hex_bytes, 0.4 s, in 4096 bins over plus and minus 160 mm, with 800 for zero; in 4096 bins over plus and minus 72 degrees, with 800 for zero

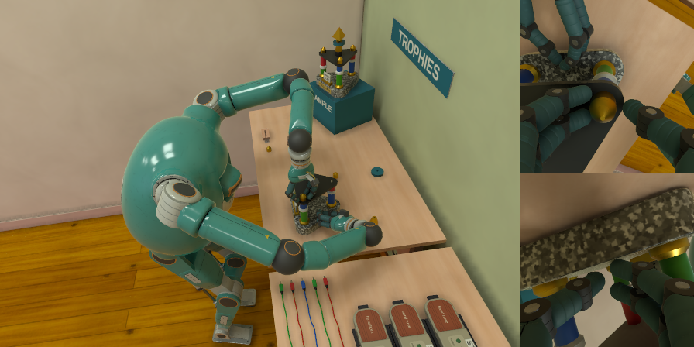R 114 997 868, -50 41 76, -86 -26 -43, 4, tips 0 -11 146, 12 11 147, -12 10 147. L 41 881 854, -1 100 0, -88 -1 -48, 27, tips 0 22 145, 12 -22 146, -12 -22 146. Base. Camera 1056, -8 66 74, 99 11 0

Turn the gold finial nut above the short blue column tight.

800800800800800800FCD8008008008007F47FF80080080080C7F48008028062CAC92800800800800800800800800800800800800
